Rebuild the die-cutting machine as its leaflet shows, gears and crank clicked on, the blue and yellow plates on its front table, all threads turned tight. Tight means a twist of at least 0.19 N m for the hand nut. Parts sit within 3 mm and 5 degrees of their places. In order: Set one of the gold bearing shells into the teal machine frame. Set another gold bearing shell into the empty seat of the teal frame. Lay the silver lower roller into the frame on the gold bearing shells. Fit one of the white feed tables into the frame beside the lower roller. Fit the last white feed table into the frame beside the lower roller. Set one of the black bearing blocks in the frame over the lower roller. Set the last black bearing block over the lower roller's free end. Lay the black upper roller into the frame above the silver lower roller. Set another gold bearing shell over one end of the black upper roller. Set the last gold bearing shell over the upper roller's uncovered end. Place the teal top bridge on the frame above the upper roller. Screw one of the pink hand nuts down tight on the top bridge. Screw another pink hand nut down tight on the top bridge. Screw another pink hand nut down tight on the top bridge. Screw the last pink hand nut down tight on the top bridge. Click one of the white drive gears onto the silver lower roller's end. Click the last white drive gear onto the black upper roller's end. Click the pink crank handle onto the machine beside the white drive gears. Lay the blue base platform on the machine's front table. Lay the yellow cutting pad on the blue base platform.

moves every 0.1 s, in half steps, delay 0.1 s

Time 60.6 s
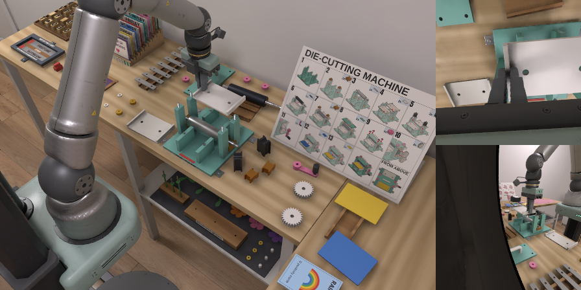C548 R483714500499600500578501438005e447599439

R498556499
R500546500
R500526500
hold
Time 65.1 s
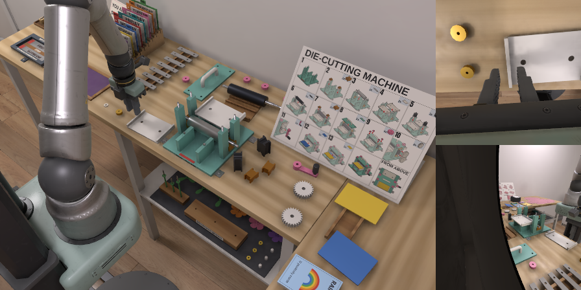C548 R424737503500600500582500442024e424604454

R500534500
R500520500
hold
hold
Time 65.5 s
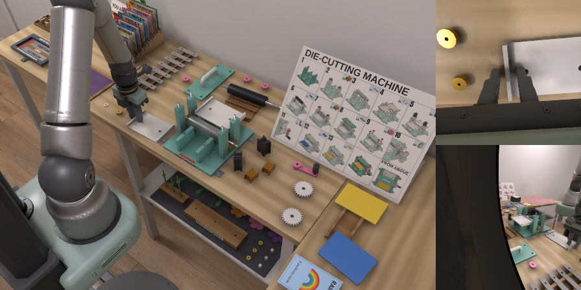C548 R424743503500600500582500442024e424607457

hold
R498500499499500502476
hold
hold
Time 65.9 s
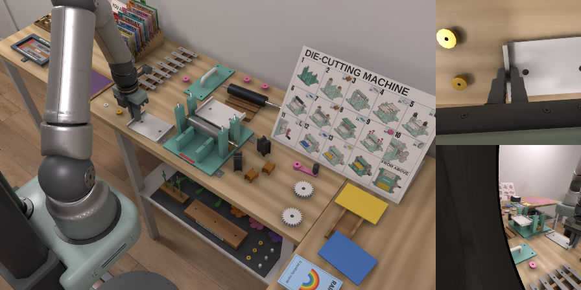C548 R424743503499600500582500442005e424607457

hold
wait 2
R500472500
R500442500
R500414500
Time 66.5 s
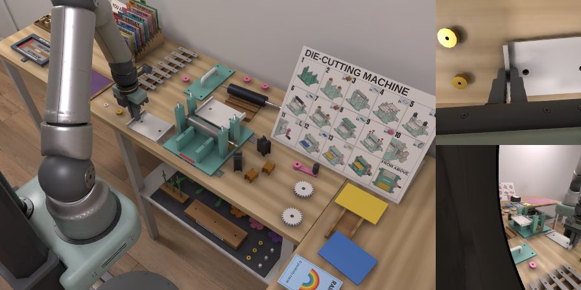C548 R424739504499600500582500442005e424603453

R502394501
R500382500
R504380495
R526390481498502499500
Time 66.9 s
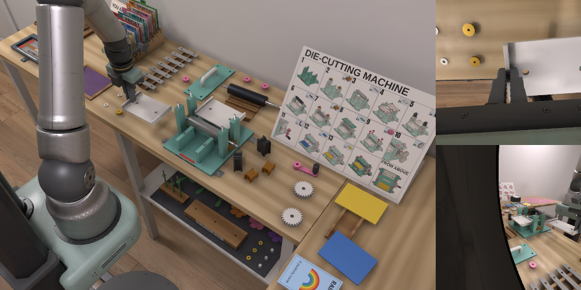C548 R424715503499600500582501442005e423591437

R550404464498504499500
R570430449500504500500
R587454437500504500500
R596478432500504500500
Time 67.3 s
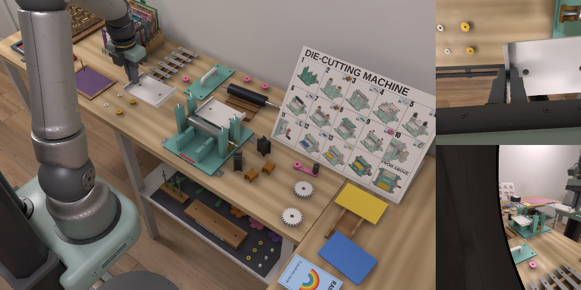C548 R437696494499600500580501440005e424584420

R597496431498504499500
R594518432498504499500
R587542437
R556572460
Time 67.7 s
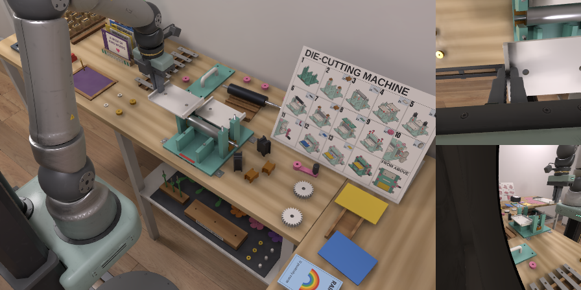C548 R458697479499600500578501438005e428583415

R523592484
R504586495
R501570498
R500556500501502498500
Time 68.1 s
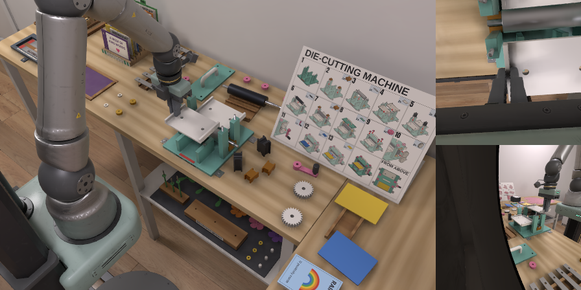C548 R463716475499600499578500438005e435588426

R499546502
R498526499
hold
hold
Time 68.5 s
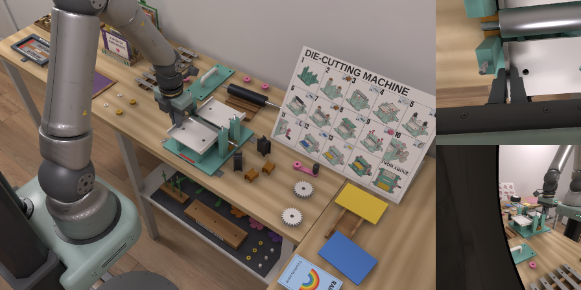C548 R463724475500600500578500437005e437591430

hold
R502500501
R501504503
R501508503499498502500
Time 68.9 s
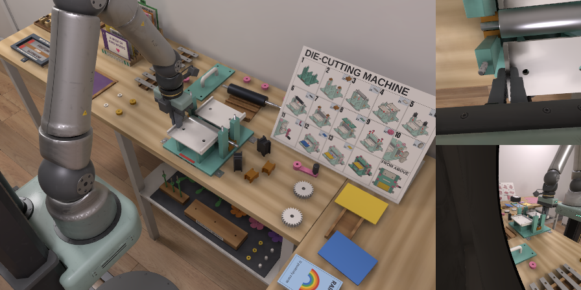C548 R463724475500600500578500437005e438591431

R500510500
R500510500
R500512500
R500510500
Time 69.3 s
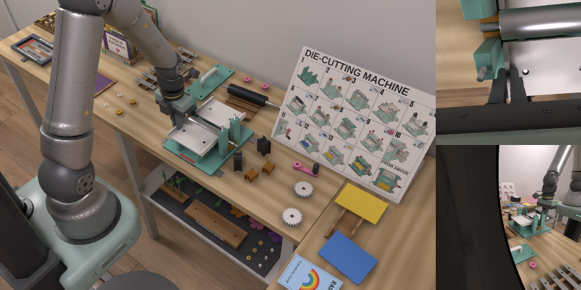C548 R463727475499600499578500438005e439592433

hold
hold
R502500501500500500513
hold
